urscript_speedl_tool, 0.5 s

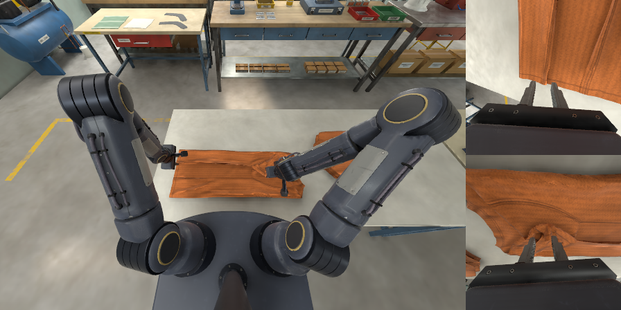R 199 702 337, -1 92 38, -100 3 -8, 33. L -294 711 413, 0 92 38, 0 38 -92, 31. Base. Head 0 58. Camera 1579, 0 85 53, 100 0 0

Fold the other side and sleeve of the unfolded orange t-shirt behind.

speedl(in_tool([-0.022, -0.050, -0.054, -0.07, 0.21, -0.42]), a=5) # right
rq_move(180) # right
speedl(in_tool([0.009, -0.019, -0.067, -0.22, -0.01, 0.00]), a=5) # left
rq_move(173) # left
set_base([0.000, 0.000, 0.000])
set_head([0.00, 0.00])
